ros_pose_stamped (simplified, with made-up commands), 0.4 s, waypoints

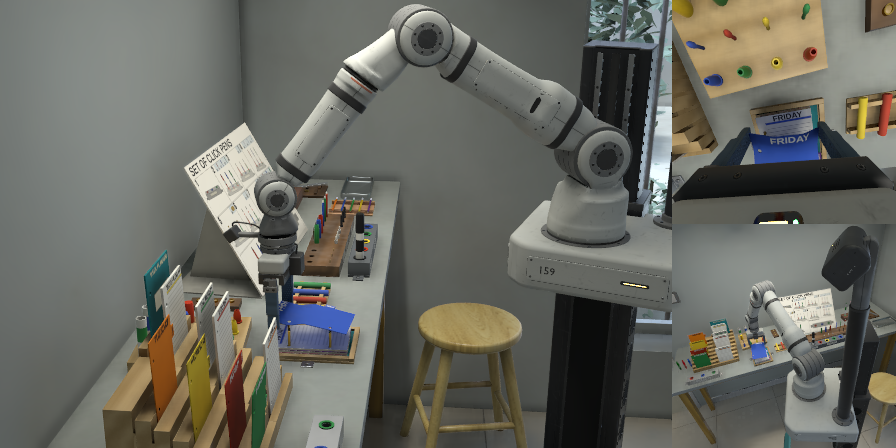R 413 -470 852, 0 2 -100, -96 -27 0, 94. Base. Camera 1723 303 1531, -85 -43 -32, -45 89 0
pose: {position: {x: 0.4126, y: -0.4696, z: 0.8519}, orientation: {x: -0.797, y: 0.604, z: 0.008, w: 0.008}}
gripper: {position: 0.0939}
base: {forward: 0.0000, left: 0.0000, turn_left: 0.000}

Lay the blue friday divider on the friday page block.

pose: {position: {x: 0.4150, y: -0.4726, z: 0.8407}, orientation: {x: -0.815, y: 0.577, z: 0.045, w: 0.032}}
gripper: {position: 0.0937}
base: {forward: 0.0002, left: 0.0000, turn_left: 0.000}
